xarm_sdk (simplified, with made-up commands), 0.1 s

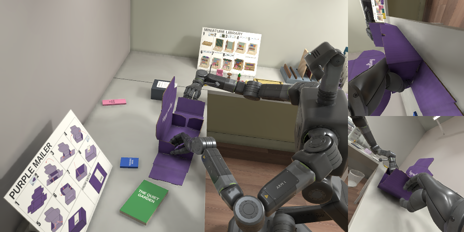R 603 -198 857, 2 70 -72, 2 72 70, 28, tips 16 29 123, 21 70 125, 4 74 125, -13 77 122, -27 78 109. L 595 137 806, 74 8 -67, -6 100 6, 0, tips 15 -38 124, 22 -51 124, 4 -51 125, -12 -49 119, -28 -48 109. Base. Camera 367 1104 1658, 20 -81 -56, -95 -30 9
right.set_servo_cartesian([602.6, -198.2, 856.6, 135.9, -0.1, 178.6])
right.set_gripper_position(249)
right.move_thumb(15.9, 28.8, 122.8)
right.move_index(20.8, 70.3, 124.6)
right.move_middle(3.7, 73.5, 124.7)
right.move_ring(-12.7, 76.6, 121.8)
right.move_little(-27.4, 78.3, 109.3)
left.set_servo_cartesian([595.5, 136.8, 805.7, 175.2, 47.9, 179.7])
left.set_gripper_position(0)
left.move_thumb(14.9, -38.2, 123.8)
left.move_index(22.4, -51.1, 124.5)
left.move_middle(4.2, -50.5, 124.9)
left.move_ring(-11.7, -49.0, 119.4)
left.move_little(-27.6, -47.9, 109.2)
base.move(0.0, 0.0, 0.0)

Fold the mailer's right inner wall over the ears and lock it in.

right.set_servo_cartesian([602.2, -173.5, 871.3, 135.9, -0.2, 180.1])
right.set_gripper_position(375)
right.move_thumb(14.6, 18.1, 123.8)
right.move_index(20.8, 76.1, 125.2)
right.move_middle(3.7, 75.5, 125.7)
right.move_ring(-12.7, 76.4, 121.8)
right.move_little(-27.4, 78.8, 109.7)
left.set_servo_cartesian([596.1, 138.7, 798.0, 174.9, 47.3, 179.8])
left.set_gripper_position(5)
left.move_thumb(23.7, -62.0, 112.9)
left.move_index(20.2, -40.2, 118.9)
left.move_middle(4.2, -46.0, 123.4)
left.move_ring(-11.2, -45.0, 117.4)
left.move_little(-27.4, -47.3, 109.0)
base.move(0.0, -0.1, 0.0)
